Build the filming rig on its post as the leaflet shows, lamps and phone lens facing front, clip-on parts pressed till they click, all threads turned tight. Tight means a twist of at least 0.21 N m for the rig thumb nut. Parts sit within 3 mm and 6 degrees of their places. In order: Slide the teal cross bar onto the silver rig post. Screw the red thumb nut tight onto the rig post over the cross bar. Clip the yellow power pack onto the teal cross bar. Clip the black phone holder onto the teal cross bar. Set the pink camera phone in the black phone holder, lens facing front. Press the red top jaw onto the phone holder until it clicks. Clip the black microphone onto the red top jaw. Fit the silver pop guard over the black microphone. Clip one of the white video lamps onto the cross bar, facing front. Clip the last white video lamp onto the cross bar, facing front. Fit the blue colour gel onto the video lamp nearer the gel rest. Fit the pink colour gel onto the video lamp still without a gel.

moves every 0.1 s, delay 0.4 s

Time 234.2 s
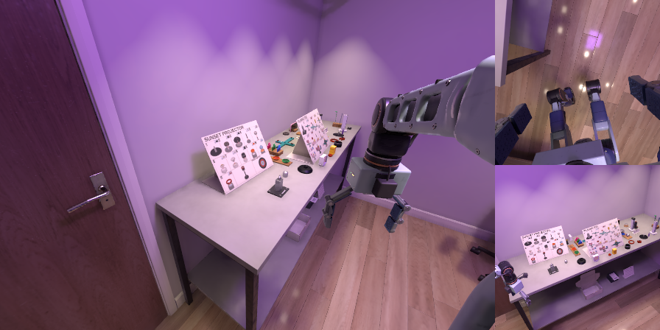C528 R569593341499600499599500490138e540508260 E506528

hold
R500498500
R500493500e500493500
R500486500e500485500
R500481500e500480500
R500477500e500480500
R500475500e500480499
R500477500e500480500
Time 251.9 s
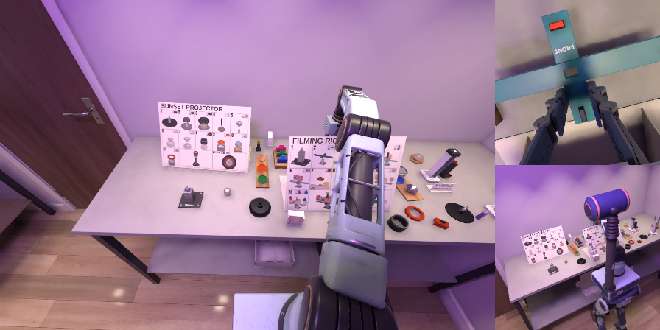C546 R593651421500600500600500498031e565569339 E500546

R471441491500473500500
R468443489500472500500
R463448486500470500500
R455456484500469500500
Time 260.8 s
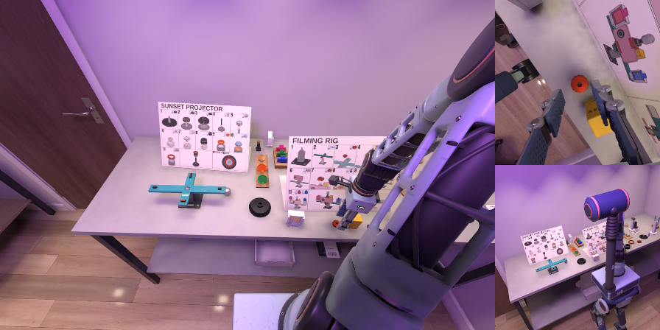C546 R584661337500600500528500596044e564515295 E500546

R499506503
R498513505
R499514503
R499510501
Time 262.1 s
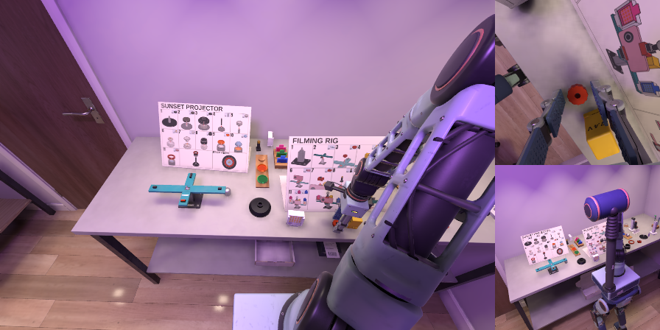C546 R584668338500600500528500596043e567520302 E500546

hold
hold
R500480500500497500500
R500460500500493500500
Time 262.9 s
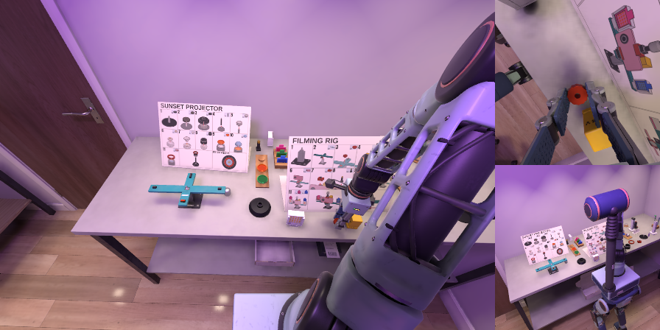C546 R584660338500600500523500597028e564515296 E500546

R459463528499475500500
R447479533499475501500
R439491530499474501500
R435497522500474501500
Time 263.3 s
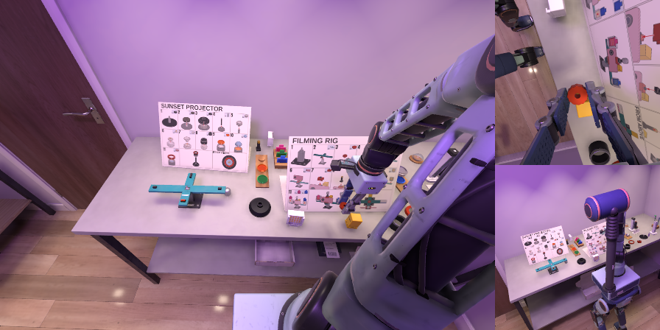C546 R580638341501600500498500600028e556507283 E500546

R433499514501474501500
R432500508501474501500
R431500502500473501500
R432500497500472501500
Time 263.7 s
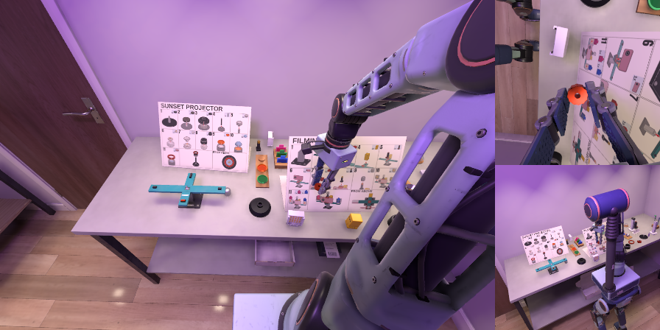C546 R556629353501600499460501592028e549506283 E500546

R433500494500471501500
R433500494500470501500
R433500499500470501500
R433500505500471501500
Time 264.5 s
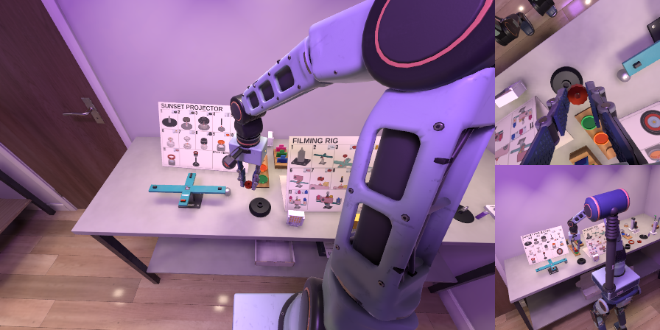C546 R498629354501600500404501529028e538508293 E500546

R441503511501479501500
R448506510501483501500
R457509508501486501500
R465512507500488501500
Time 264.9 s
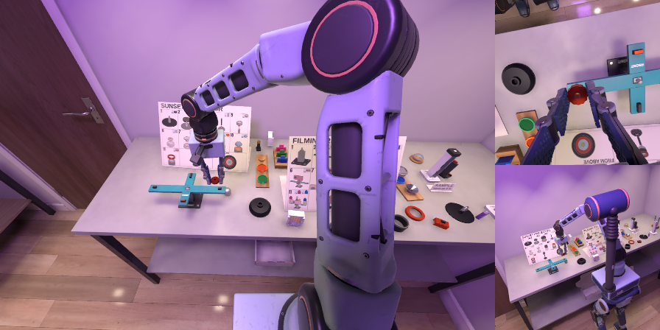C546 R468629358501600500401501489028e530517308 E500546

R479516505500491501500
R490517502501494501500
R497510501501497501500
hold
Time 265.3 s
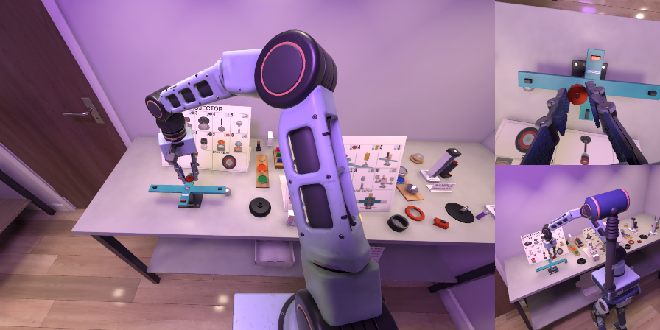C546 R446632362501600500407501464028e518528320 E500546

R501500500
hold
R500501501
R498507504500500499500
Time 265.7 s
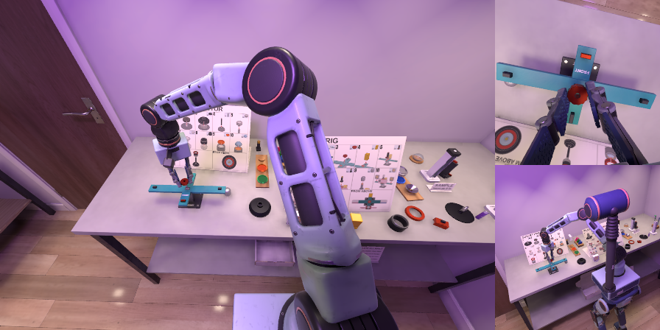C546 R442638363500600500410500456028e513534323 E500546

R497513507499500499500
R498514507
R500512503
R500508500
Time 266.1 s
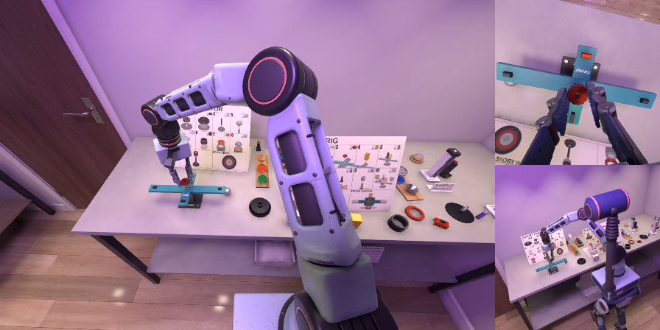C546 R442638363500600500410500457028e513534324 E500546

R499506500
R499505501
R500505500
R500505500
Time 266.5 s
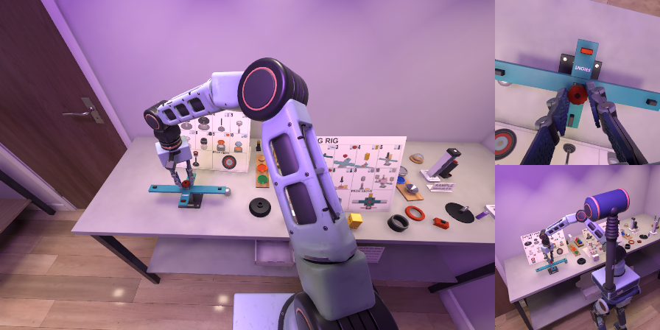C546 R441644365501600499410500457028e511538326 E500546

R500504500
R500503500
hold
hold
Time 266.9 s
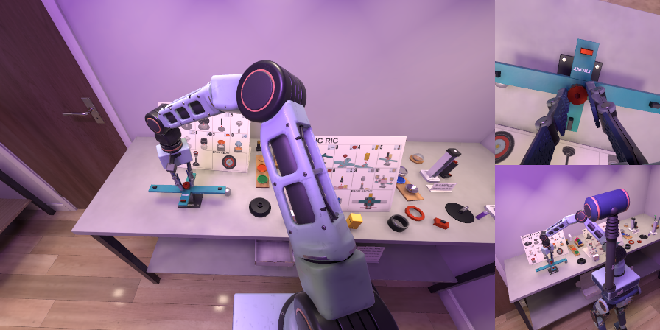C546 R441646365501600499410500457028e511539327 E500546

R501500500500523500500
R501500500500545500500
R501500500500552499500
R501500500500554499500
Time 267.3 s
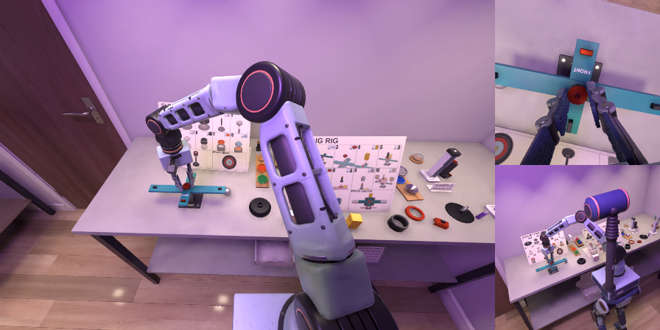C546 R441647365501600499410500457028e511540327 E500546

R501500500501554499500
R501500500500554499500
R501500500500553499500
R501500500500553499500
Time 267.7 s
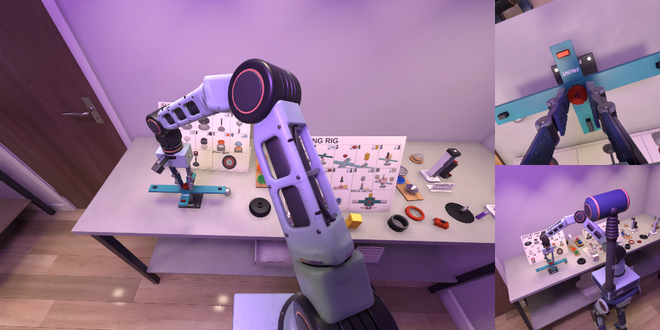C546 R441647365500600499404500529028e506536323 E500546

R501500500500554499500
R501500500500554499500
R501500500500554499500
R501500500500554499500
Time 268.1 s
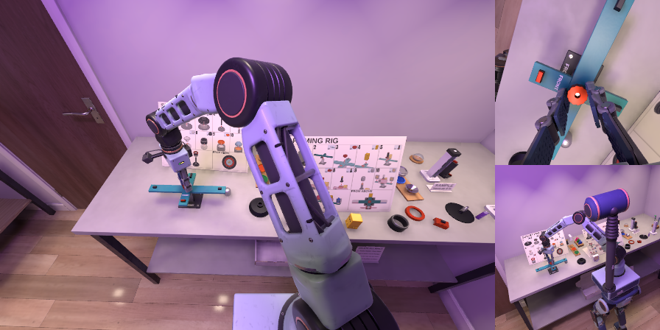C546 R441647365500600499447501585028e503534320 E500546

R501500500500554500500
R501500499500553500500
R501500499500553499500
R501500499500554499500
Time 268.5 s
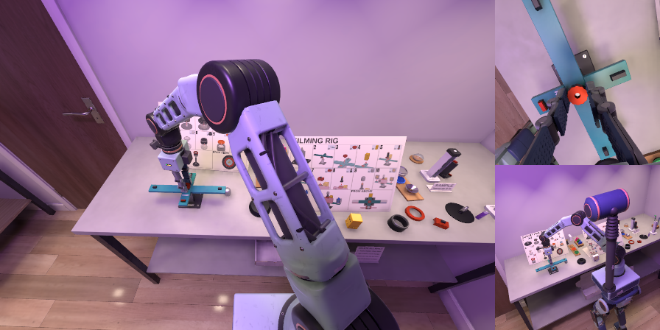C546 R441647365501600499537501593028e496533314 E500546

R501500499500553499500
R501500499500554499500
R501500499500554499500
R501499499500551499500
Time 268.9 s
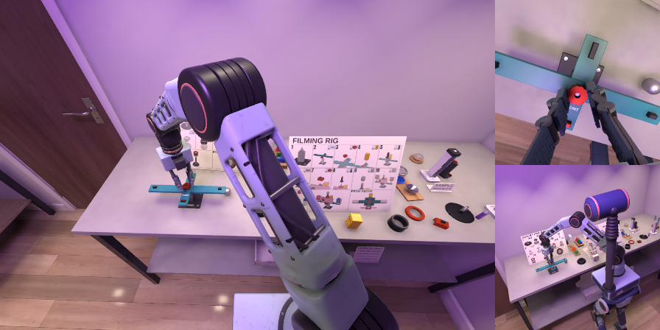C546 R441647365500600499589500546028e492532311 E500546

R501499499500538500500
R501499499500525500500
R501499499500519499500
R501499499500518499500
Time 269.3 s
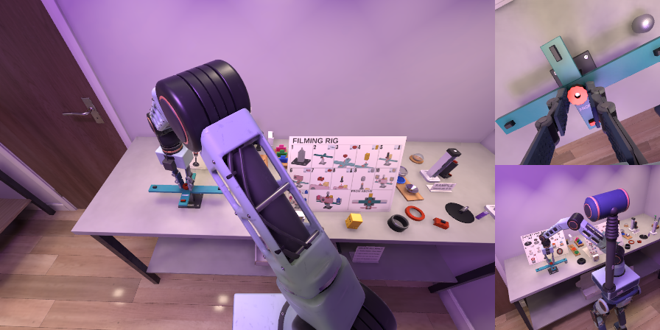C546 R441647366500600499594499466028e487532306 E500546

R501499499500518500500
R501499499500520500500
R501499499500532499500
R501500499500546499500
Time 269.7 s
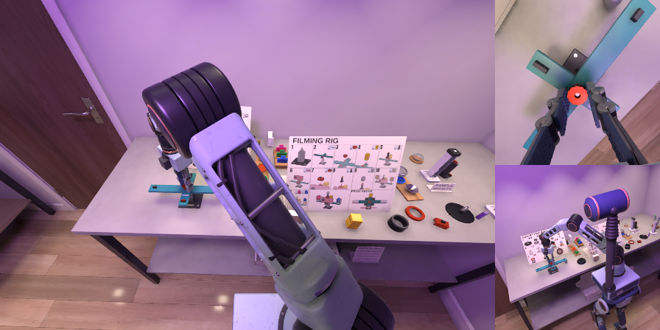C546 R441647365500600500574499433028e484533304 E500546

R501500499500553499500
R501500499500553499500
R501500499500554500500
R501500499500551500500
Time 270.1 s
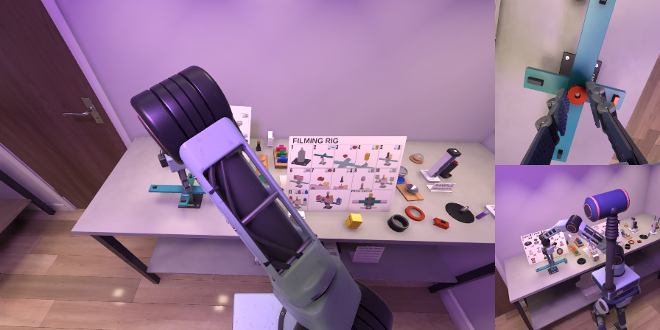C546 R441647365500600500539499408028e482533302 E500546

R501499499500531499500
R501499499500510499500
hold
hold
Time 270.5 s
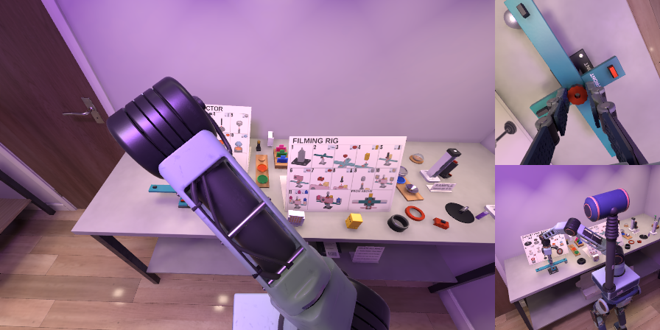C546 R441647365500600500459500409028e477535298 E500546

R500499500500500500500
hold
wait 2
R500500500
hold
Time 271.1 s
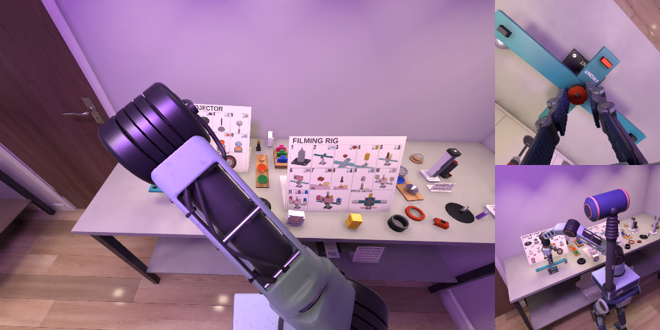C546 R441647366500600500443500418028e475536296 E500546

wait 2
R500500500500495500511
R501499499500488500500
R501499499500471500500
R500500499500455500500
R500500501499449500500
R500500500499447500500
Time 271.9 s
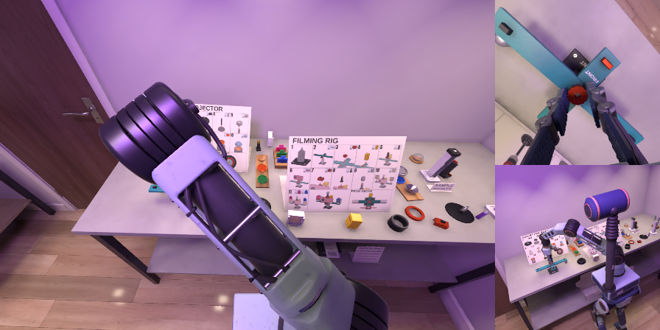C546 R441647366500600500448500415031e475536297 E500546

R500500500500446500500
R500500500500448500500
R500499500500447500500
R500499501500446501500
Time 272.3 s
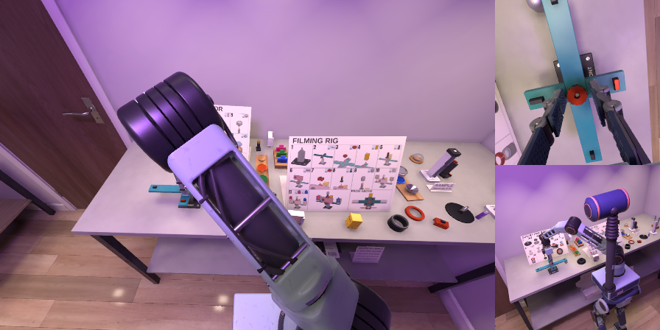C546 R441647365501600499523499403039e480534301 E500546

R500500500499447500500
R500500500499447500500
R500500500500448500500
R500500500500446500500
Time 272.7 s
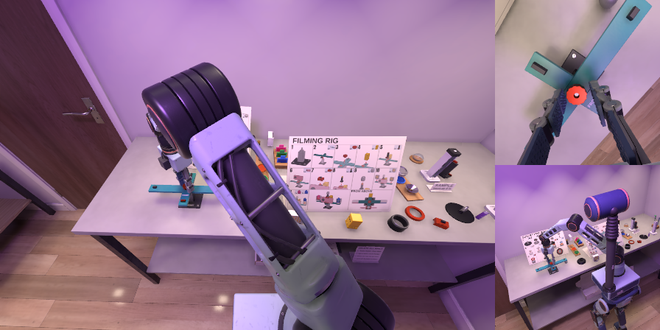C546 R441647365500600500586499449039e486532305 E500546

R500500500499447500500
R500500500499447500500
R500500500500448501500
R500500500500447501500
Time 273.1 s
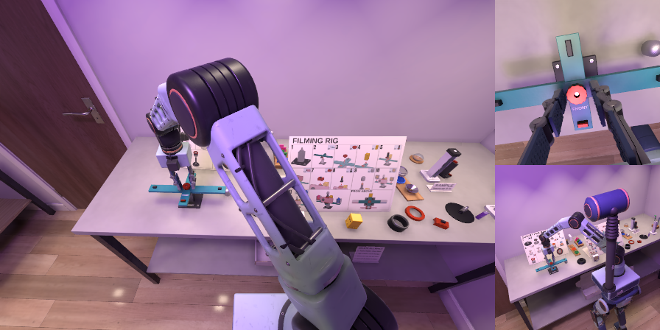C546 R441647365501600500599499517039e489532308 E500546

R500500501500447500500
R500500500500447500500
R500500500500447500500
R500500500500446500500
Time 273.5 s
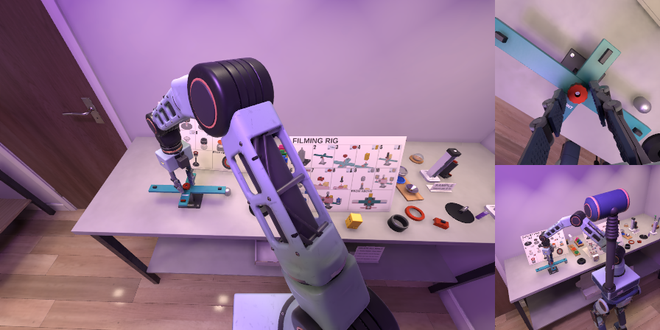C546 R441647365500600499555500583039e495532313 E500546

R500500500500448500500
R500500500500447500500
R500500500499447500500
R500500500499446500500
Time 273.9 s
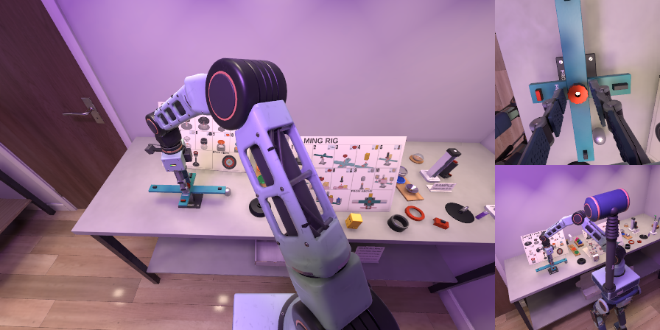C546 R441647365501600500478501597039e500533317 E500546

R500500500500447500500
R500500500500447500500
R500500500500448500500
R500501501500452501461
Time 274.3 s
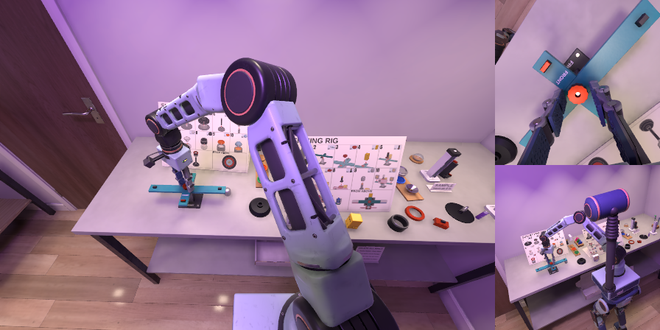C546 R441647365501600499414501551039e505536322 E500546

R500500500500476501500
R501500500500505500500
R500500499500530500500
R501500500500546500500
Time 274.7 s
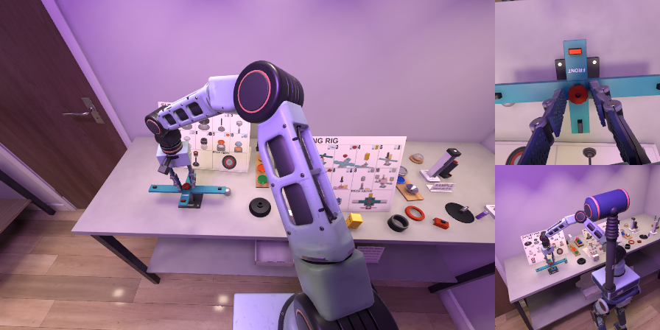C546 R441647365501600499406500465039e511540327 E500546

R500500500500552499500
R500500500500552499500
R501500500500552500500
R501500500500553499500
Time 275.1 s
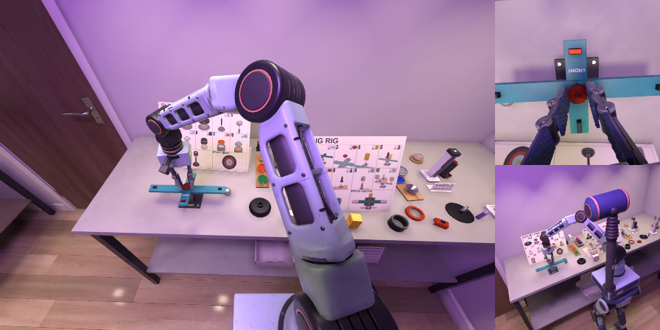C546 R441647365500600499400500491027e510539326 E500546

R501500500500553499500
R501500500500553500500
R501500500500553499500
R501500500500552499500
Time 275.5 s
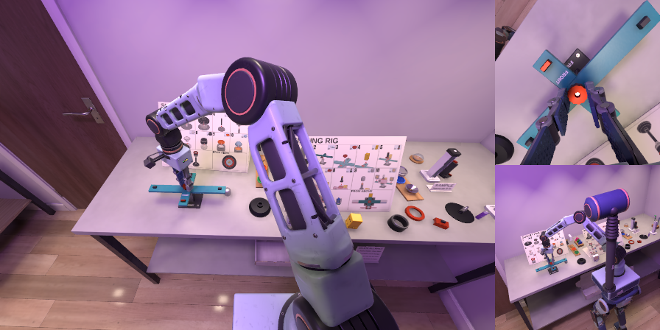C546 R441647365500600499424501565027e505536322 E500546

R501500500500552499500
R501500500500552499500
R501500500500553500500
R501500499500553500500
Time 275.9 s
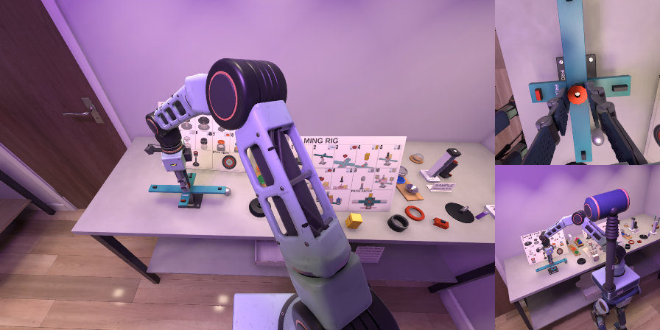C546 R441647365500600499494501600027e500534318 E500546

R501500499500553499500
R501500499500553499500
R501500499500552500500
R501500499500553500500
